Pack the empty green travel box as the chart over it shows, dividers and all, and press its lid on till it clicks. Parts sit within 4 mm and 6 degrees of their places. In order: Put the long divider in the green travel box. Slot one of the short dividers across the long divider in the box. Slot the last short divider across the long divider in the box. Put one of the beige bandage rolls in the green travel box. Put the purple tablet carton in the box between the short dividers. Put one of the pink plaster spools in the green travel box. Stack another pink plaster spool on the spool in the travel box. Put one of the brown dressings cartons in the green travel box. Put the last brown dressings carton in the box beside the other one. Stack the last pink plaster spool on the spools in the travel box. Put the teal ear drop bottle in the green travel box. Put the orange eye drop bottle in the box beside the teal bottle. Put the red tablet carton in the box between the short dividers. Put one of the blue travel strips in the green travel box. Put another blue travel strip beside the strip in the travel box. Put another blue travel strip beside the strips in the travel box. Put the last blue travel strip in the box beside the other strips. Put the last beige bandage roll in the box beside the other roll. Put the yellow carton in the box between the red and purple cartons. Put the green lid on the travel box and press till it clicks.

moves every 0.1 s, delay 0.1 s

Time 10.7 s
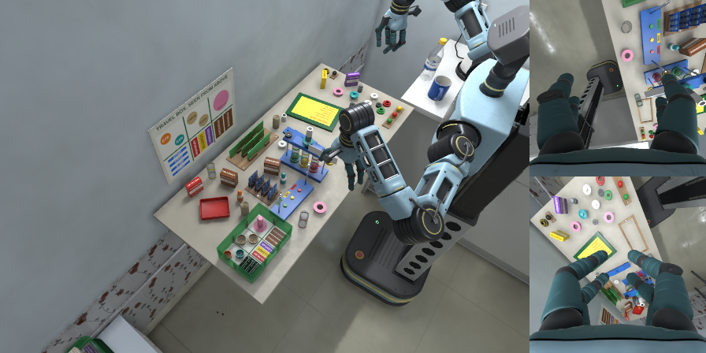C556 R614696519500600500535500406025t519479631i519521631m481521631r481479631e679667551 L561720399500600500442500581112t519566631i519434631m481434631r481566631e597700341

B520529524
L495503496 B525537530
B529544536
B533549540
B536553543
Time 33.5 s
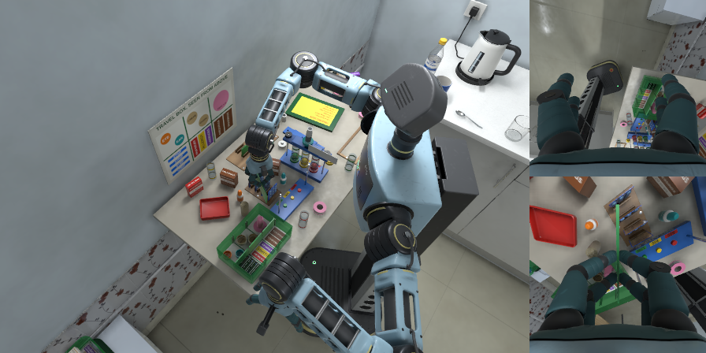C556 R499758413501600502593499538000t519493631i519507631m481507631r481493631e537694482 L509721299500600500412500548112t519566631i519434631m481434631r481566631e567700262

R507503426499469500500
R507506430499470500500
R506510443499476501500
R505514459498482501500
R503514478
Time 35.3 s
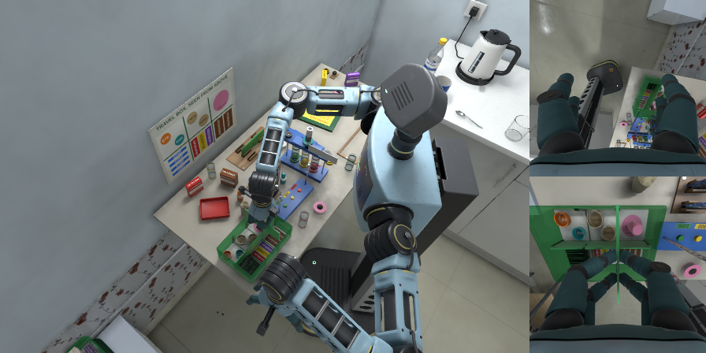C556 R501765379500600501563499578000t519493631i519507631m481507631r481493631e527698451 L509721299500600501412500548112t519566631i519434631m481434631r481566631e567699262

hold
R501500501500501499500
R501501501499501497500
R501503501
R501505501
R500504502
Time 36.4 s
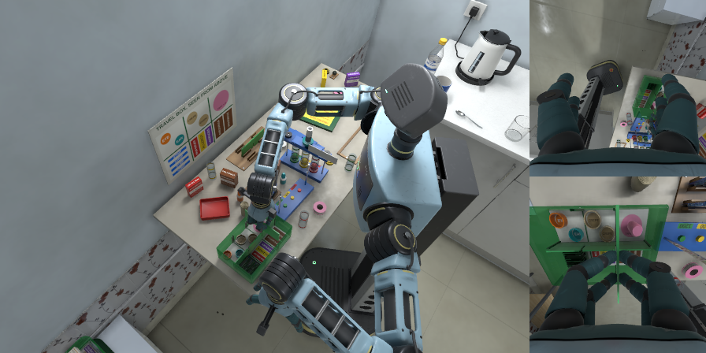C556 R501768380502600501564498577000t519493631i519507631m481507631r481493631e527700450 L509721299500600501412500548112t519566631i519434631m481434631r481566631e567699262

R501522501
R501525501
R501524501
R501522501
R502522501
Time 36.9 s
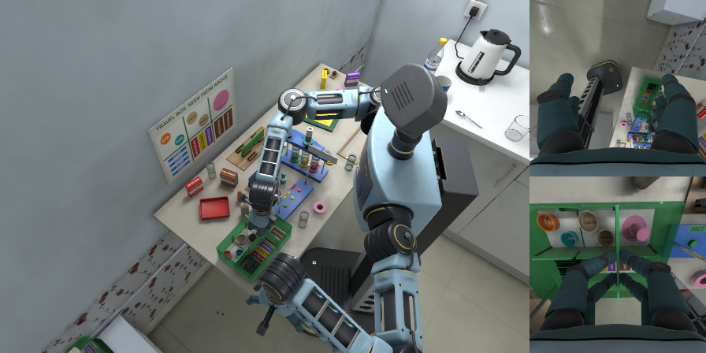C556 R501778380500600502564498577000t519493631i519507631m481507631r481493631e527704449 L509721299500600501412500548112t519566631i519434631m481434631r481566631e567699262

R502523501
R502517501
R501508501
hold
hold
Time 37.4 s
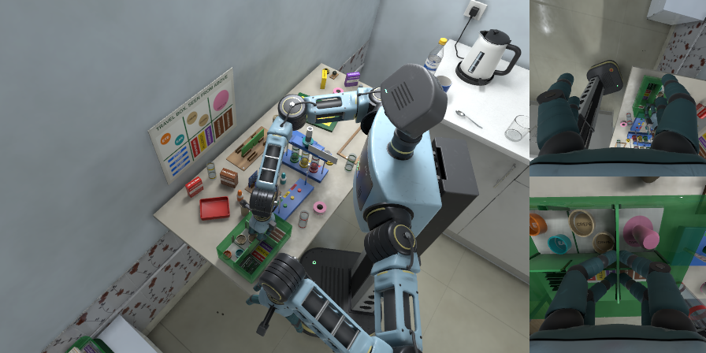C556 R501786380500600502564498577000t519493631i519507631m481507631r481493631e527708447 L509721299500600501412500548112t519566631i519434631m481434631r481566631e567699262

Rt500505498i500491496m500490495r500510495
Rt500502500i500497499m500497499r500503499
Rt500499500i500501500m500501500r500499500
Rt500497500i500503500m500503500r500497500
Rt500496500i500504500m500504500r500496500
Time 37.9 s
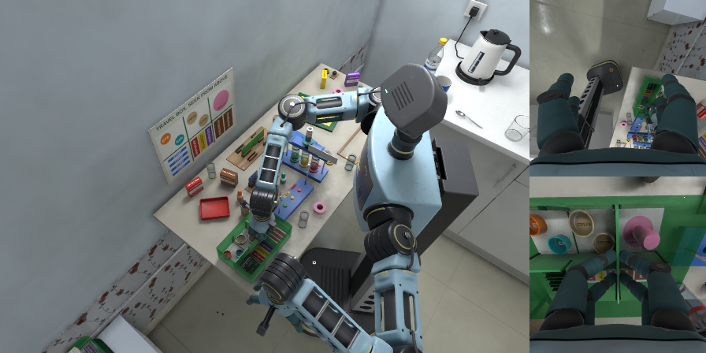C556 R501786380500600502564498577001t519492631i519509631m481509631r481492631e527708447 L509721299500600501412500548112t519566631i519434631m481434631r481566631e567699262

Rt500497500
Rr500497500
hold
R501498501t500499500
R501488501
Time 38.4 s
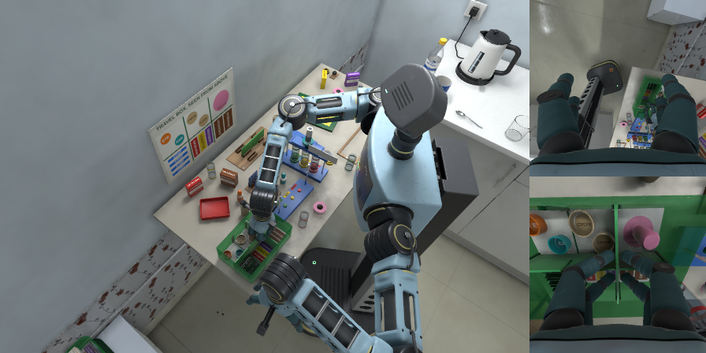C556 R501786380500600502564498577008t519488631i519512631m481512631r481488631e527708447 L509721299500600501412500548112t519566631i519434631m481434631r481566631e567699262

R501476501
R502468501
R501469501
R502479501
R501489501
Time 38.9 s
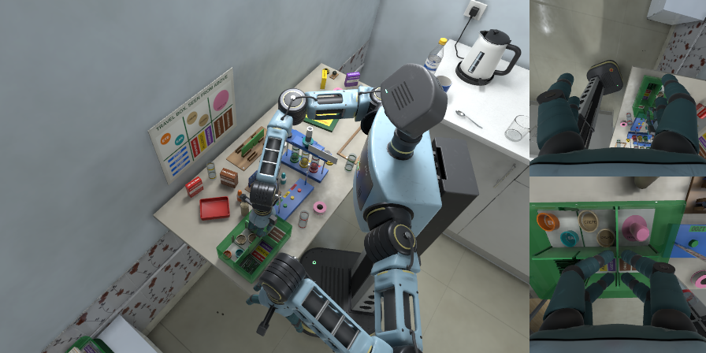C556 R501776380500600502564499577009t519487631i519512631m481512631r481487631e527704449 L509721299500600501412500548112t519566631i519434631m481434631r481566631e567699262

hold
hold
hold
R499492510500504500500t500494500i500506500m500506500r500494500
R497486521500508500500t500492500i500508500m500508500r500492500
R492485542500517500500
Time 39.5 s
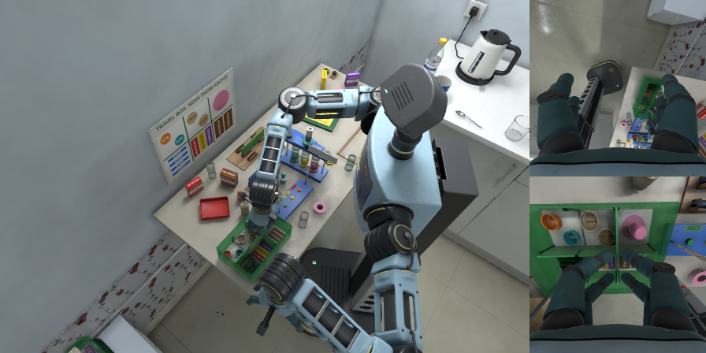C556 R501774380500600502564498576011t519486631i519513631m481514631r481486631e527702450 L509721299500600501412500548112t519566631i519434631m481434631r481566631e567699262

R489489560499525500500
R487495574499530500500i500502500
R487498579500532500500
R488500580500533500500
R490500580500533500500
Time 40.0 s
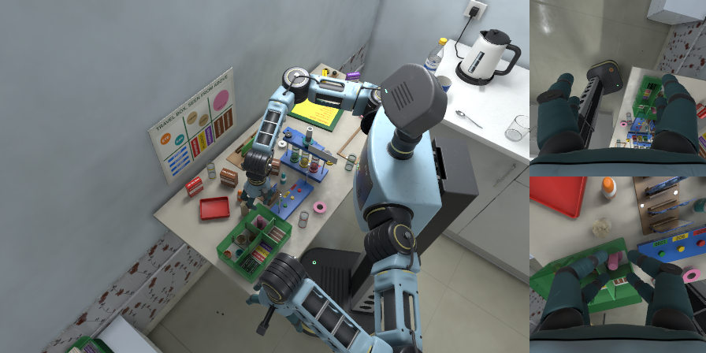C556 R497769405500600500587500549025t519480631i519520631m481520631r481480631e531699472 L509721299500600501412500548112t519566631i519434631m481434631r481566631e567699262

R493500580500532500500e530496550
R495500581501532500500e532496545
R496500581501532500500e535497542
R497501581501533500500e535500537
R498501582500533500500e535501532
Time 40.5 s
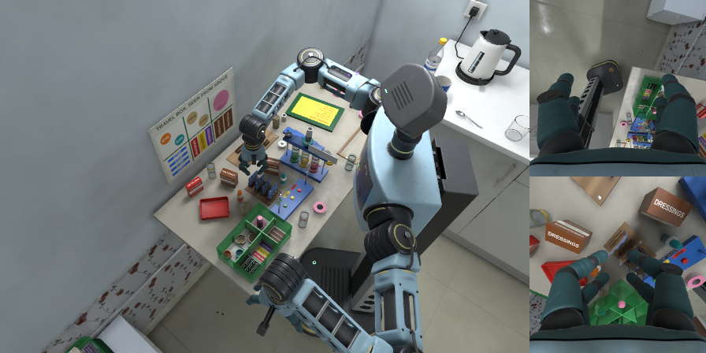C556 R494769440500600500600500502025t519479631i519521631m481520631r481480631e546698494 L509721299500600501412500548112t519566631i519434631m481434631r481566631e567700262

R498502581500534500500
R498504580500534500500
R498506576501533500500
R499511563501528500500
R499515546501521500500
